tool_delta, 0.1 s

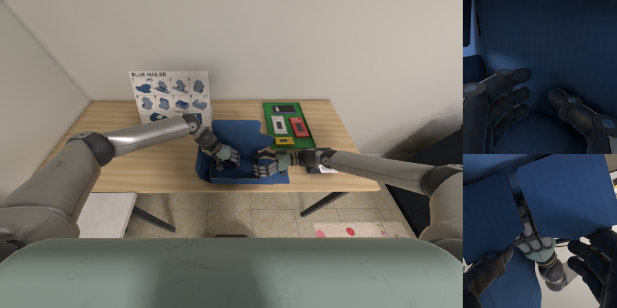R 116 611 364, -97 24 3, -9 -21 -97, 60, tips 0 -39 145, 23 43 147, 0 39 147, -23 39 147. L 7 669 394, 50 87 0, -87 50 4, 19, tips 0 19 144, 23 -18 146, 0 -18 147, -23 -18 147. Base. Head 0 56. Camera 696, 0 83 56, 100 0 0

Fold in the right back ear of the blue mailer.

R511497501499500499498t500500500i500495500m500498500r500498500 L501503504500501500510t500510504m500500499r500501499 B500500500
